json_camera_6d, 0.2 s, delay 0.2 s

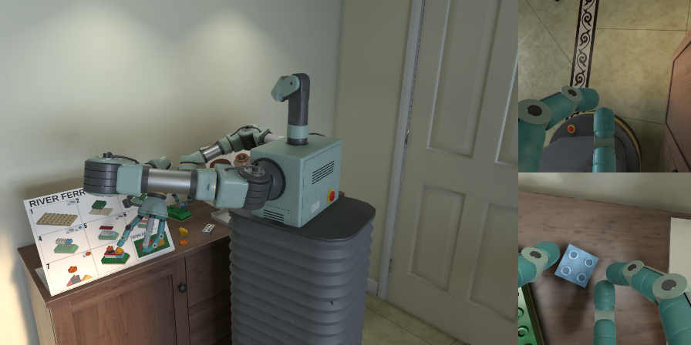R -324 120 1790, -15 65 75, 96 -8 27, 30, tips 0 -49 147, 9 5 147, -9 5 146. L -341 223 1167, -16 96 -23, -96 -10 27, 56, tips 0 84 146, 12 -7 147, -9 -5 147. Base. Camera 728, 1 -95 -32
{"right": {"position": [-0.324, 0.120, 1.790], "rotation": [-0.239, -0.756, 0.609, 0.959, -0.085, 0.271], "gripper": 0.030, "thumb": [0.000, -0.049, 0.147], "index": [0.009, 0.005, 0.147], "middle": [-0.009, 0.005, 0.146]}, "left": {"position": [-0.341, 0.223, 1.167], "rotation": [-0.232, -0.265, -0.936, -0.959, -0.096, 0.265], "gripper": 0.056, "thumb": [0.000, 0.084, 0.146], "index": [0.012, -0.007, 0.147], "middle": [-0.009, -0.005, 0.147]}, "base": [0.000, 0.000, 0.000]}

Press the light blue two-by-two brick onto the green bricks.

{"right": {"position": [-0.325, 0.143, 1.798], "rotation": [-0.240, -0.756, 0.609, 0.959, -0.085, 0.272], "gripper": 0.030, "thumb": [0.000, -0.049, 0.146], "index": [0.009, 0.005, 0.147], "middle": [-0.008, 0.005, 0.146]}, "left": {"position": [-0.341, 0.223, 1.167], "rotation": [-0.233, -0.266, -0.936, -0.959, -0.094, 0.266], "gripper": 0.056, "thumb": [0.000, 0.084, 0.146], "index": [0.012, -0.006, 0.147], "middle": [-0.009, -0.006, 0.147]}, "base": [0.000, 0.000, 0.000]}
